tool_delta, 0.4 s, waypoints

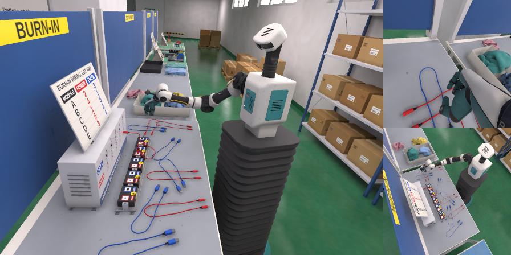R -253 670 1492, -9 96 -27, -66 15 74, 10, tips 18 29 106, 18 65 108, 6 44 74, -10 40 66, -22 39 60. Base. Camera 1619, 3 44 90, 100 -8 0

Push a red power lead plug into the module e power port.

R517482546520509440500t500500500i500500500m500500500r500500500l500500500 B500500500
